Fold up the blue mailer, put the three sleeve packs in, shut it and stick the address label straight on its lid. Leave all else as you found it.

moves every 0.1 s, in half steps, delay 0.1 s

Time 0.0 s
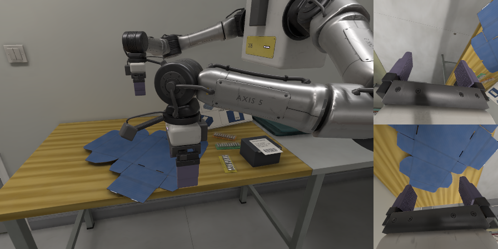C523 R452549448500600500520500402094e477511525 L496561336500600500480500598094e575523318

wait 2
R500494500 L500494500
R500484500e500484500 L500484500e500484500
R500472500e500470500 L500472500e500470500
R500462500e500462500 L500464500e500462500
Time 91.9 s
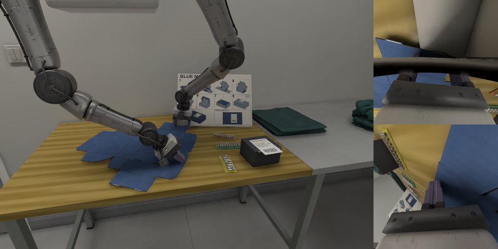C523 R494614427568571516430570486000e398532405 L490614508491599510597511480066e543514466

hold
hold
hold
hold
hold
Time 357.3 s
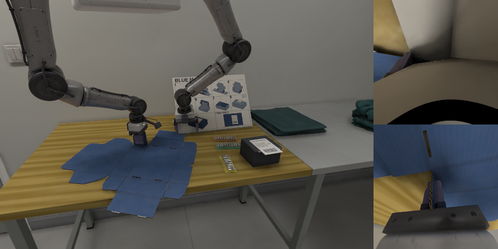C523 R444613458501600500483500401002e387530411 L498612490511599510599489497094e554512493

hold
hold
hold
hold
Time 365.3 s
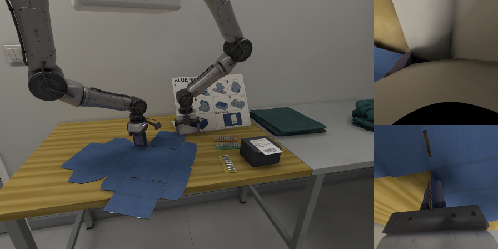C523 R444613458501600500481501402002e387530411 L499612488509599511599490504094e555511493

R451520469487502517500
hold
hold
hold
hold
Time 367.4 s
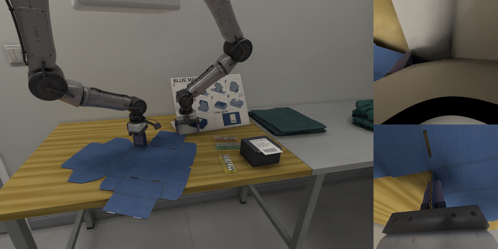C523 R443613458500600500480500402002e387530411 L499612488508599511599491506094e555511493

L540508522
hold
hold
hold
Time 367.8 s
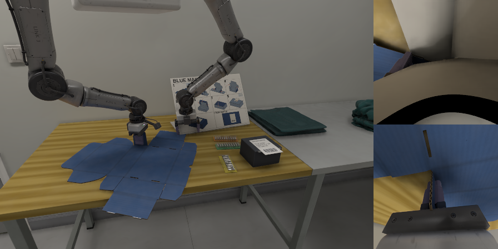C523 R444613458501600500480500402002e387530411 L499612488509599511599491506094e555511493

R452522468487502517500
L542508523
hold
hold
hold
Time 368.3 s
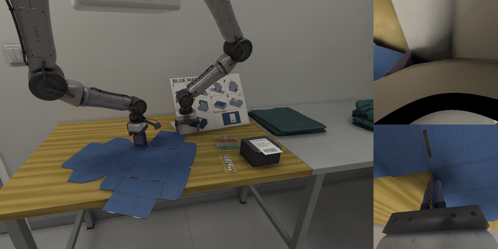C523 R444613458501600500480500402002e387530412 L499612488509599511599490507094e555511493

L542508521500504500500
hold
hold
hold
hold
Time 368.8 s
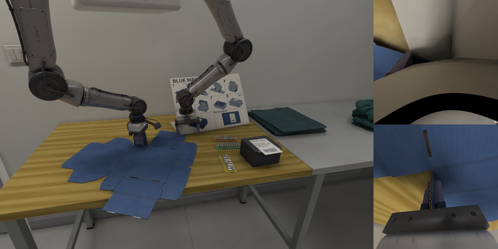C523 R444613458501600500480500402002e387530412 L500612488509599511599490507094e555511493

hold
hold
L540508522500504500500
hold
hold
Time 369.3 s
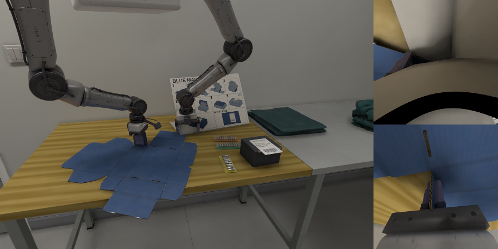C523 R444613458501600500480500402002e387530412 L500612488509599511599491508094e555511493

L541508519
hold
hold
hold
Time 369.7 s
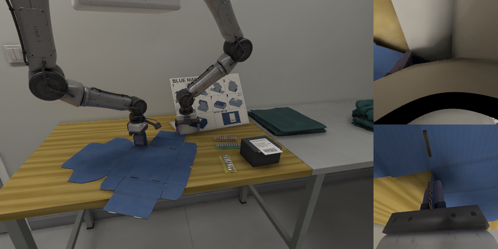C523 R444613458501600500480500402002e387530412 L500612488509599512599490508094e555511493

hold
hold
hold
hold
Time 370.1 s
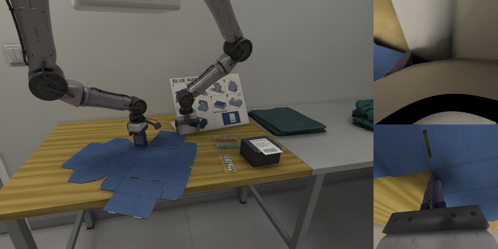C523 R444613458501600500480500402002e387530411 L500612488509599511599490508094e555511493

hold
R451520469489504517500
hold
L541508519500504500500
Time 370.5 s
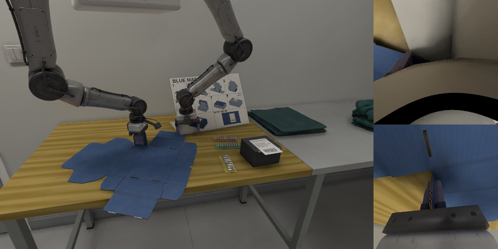C523 R444613458501600500480500402002e387530411 L500612488509599511599491508094e555511493

hold
hold
L541508519
hold
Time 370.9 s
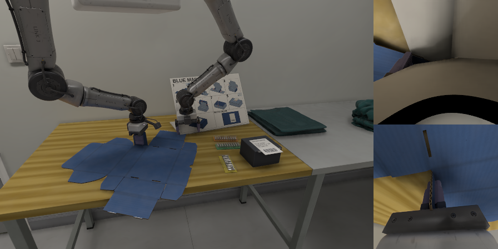C523 R444613458501600500480500402002e387530411 L500612488509599511599490508094e555511493

hold
hold
hold
hold
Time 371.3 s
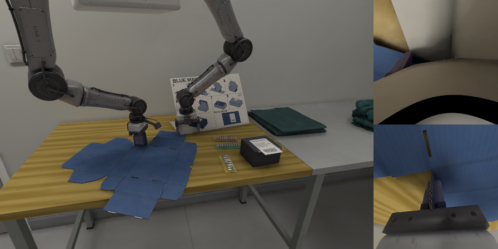C523 R444613458501600500480500402002e387530411 L500612488509599511599490508094e555511493

hold
R450522467 L540508517
hold
hold
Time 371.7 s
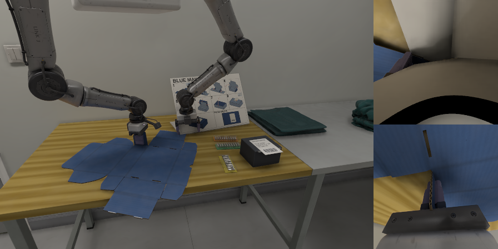C523 R444613458501600500480500402002e387530411 L500612488509599511599490508094e555511493

L540510517
L540510517501502502500
hold
hold
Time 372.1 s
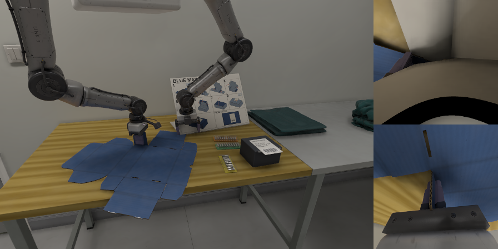C523 R444613458501600500480500402002e387530411 L500612488509599512599490508094e555511493

hold
hold
R449522470 L540508517
hold
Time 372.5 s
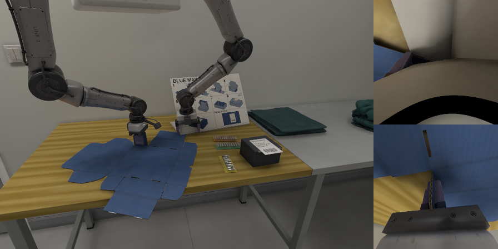C523 R444613458501600500480500402002e387530411 L500612488509599512599490508094e555511493

hold
hold
hold
hold
